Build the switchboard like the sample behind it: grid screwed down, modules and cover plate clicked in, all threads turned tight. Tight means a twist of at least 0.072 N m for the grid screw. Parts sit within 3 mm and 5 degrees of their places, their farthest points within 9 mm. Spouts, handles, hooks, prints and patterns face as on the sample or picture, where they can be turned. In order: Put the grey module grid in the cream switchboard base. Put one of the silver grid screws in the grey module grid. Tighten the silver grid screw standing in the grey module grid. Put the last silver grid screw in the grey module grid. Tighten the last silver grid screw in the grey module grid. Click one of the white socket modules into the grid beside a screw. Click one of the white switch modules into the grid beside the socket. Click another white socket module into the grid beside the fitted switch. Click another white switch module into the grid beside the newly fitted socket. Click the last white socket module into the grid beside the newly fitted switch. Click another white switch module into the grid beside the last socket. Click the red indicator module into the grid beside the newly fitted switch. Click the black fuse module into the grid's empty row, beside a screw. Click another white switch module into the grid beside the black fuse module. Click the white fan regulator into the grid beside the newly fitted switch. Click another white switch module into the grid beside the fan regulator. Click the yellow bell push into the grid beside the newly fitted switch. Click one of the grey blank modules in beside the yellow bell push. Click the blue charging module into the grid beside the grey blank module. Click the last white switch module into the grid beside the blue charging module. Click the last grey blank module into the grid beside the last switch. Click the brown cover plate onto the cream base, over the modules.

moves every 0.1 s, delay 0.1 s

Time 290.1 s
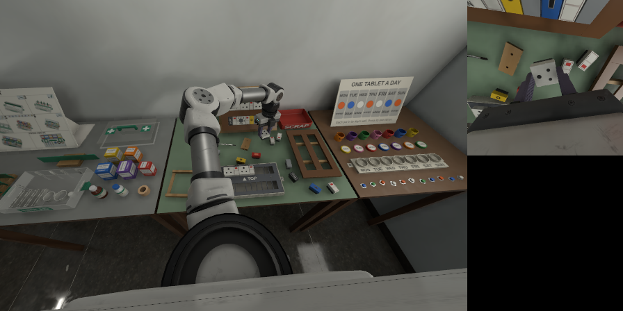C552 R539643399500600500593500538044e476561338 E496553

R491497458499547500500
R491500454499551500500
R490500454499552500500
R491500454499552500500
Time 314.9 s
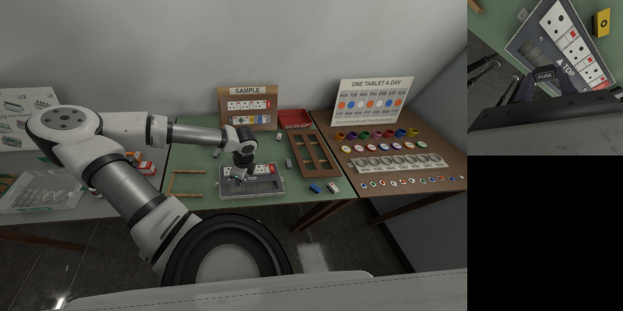C552 R502640330500600500525500597044e423549295 E496553

R475509495500474501500
R487509497500486501500
R495506499500495500500
R499503500
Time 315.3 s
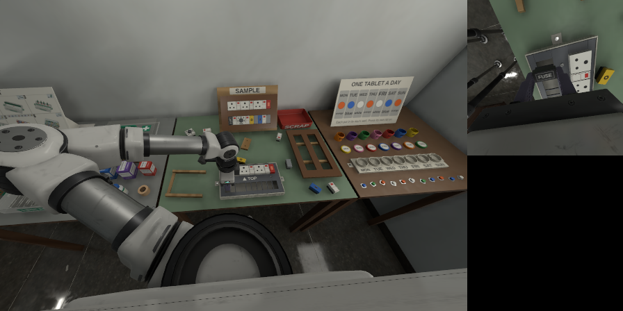C552 R493643328500600500492500600044e420549289 E496553

hold
hold
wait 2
R500503500
R500506501
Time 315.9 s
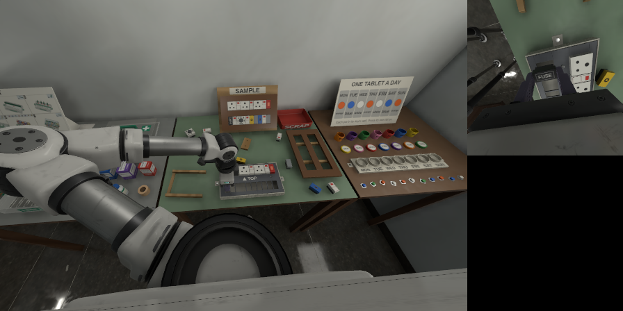C552 R493644328500600500492500600044e420549289 E496553

R500511501
R500515500
R500517500
R500516500
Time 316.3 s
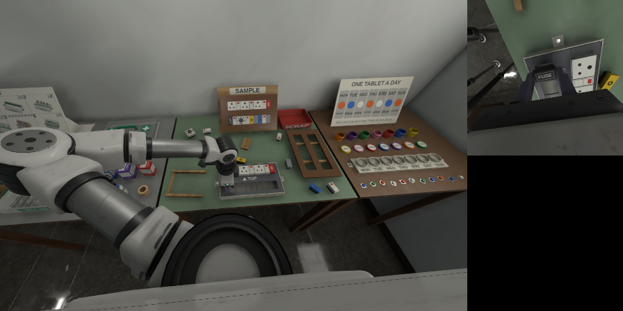C552 R493649328500600500492500600044e420553291 E496553

R500515500
R500516500
R500515500
hold
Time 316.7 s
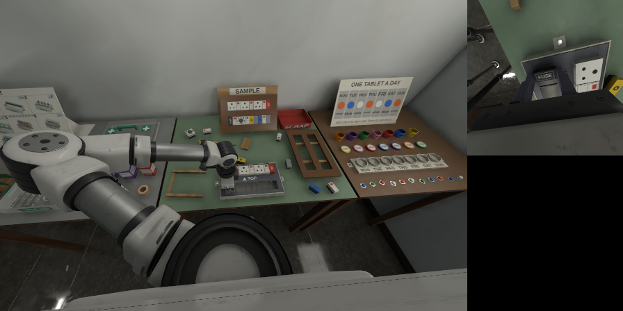C552 R493653329500600501492499600044e420555293 E496553

R500506500
R500501500
R501499500
R501498500
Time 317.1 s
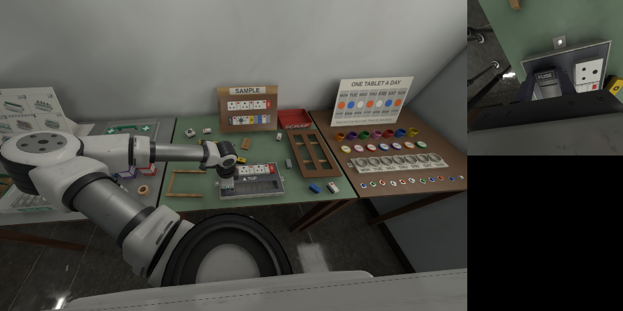C552 R493653328500600501492499600044e420555292 E496553

hold
hold
R500500500500500500500
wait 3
R500500500500500500510
R500500500500500500508
hold
hold
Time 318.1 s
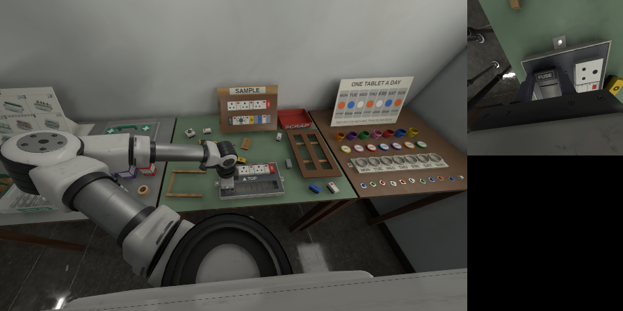C552 R493653328500600501492499600044e420555292 E496553

hold
hold
R500497500
R501490500499500500500
R500483501
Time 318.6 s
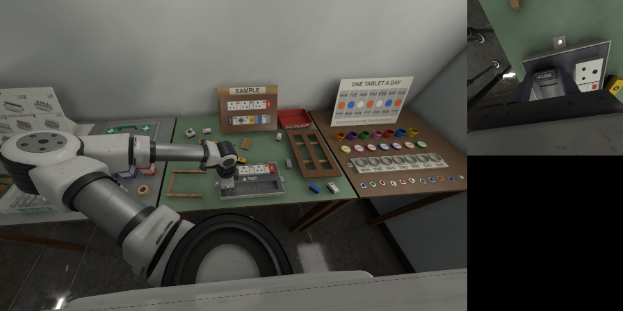C552 R493652328500600501492499600052e420554292 E496553

R499476503500501500500
R497477508500504500500
R492487521500510500500
R486497535500516500500
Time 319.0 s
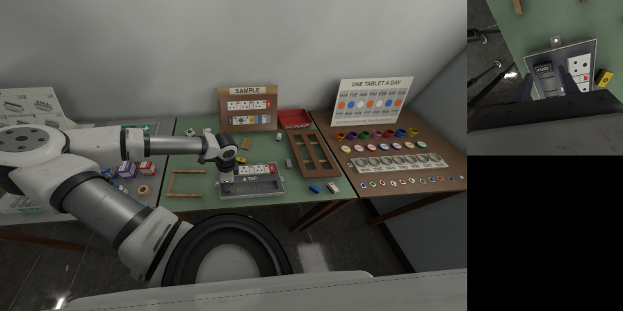C552 R492643330500600500494500600052e420549289 E496553

R480501548500522500500
R477502556500526500500
R476502560500527500500
R476502561500528500500
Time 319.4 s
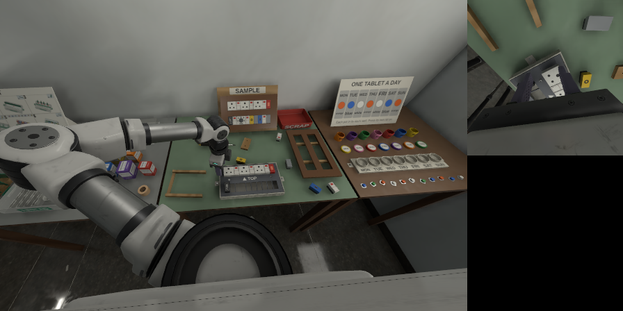C552 R484642349500600500525500597052e422552293 E496553

R476501561500528500500
R475501561501528500500
R475501561501528500500
R476502561501528500500
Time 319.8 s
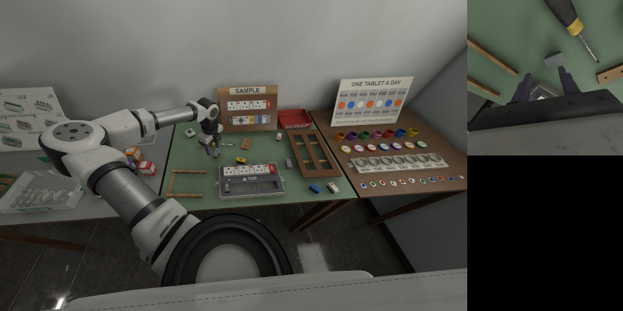C552 R474643375500600499561500579052e426559303 E496553

R476502561501528500500
R476501561501528500500
R477501560501527501500
R479503553501524501500
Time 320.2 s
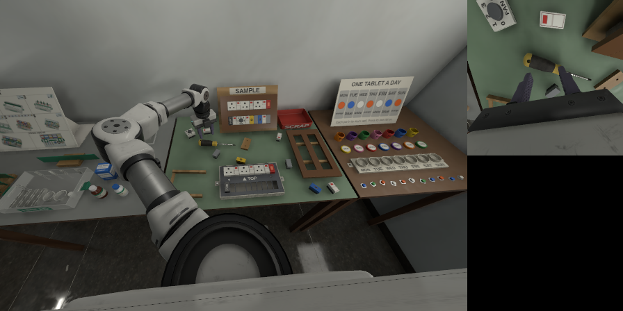C552 R463644401501600500588499548052e436567317 E496553

R484508540501519501500
R490510527501512501500
R495508514501506501500
R498505505
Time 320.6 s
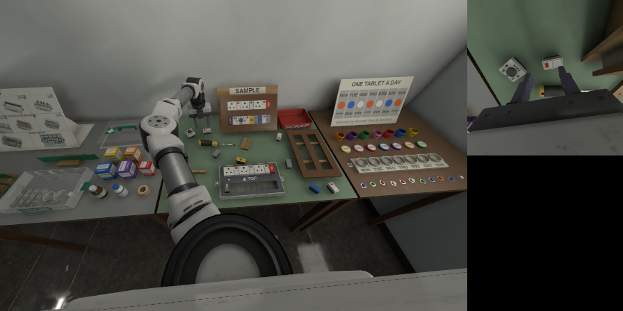C552 R456647419500600500598500520052e453576330 E496553

hold
R500500500500500500500
hold
hold
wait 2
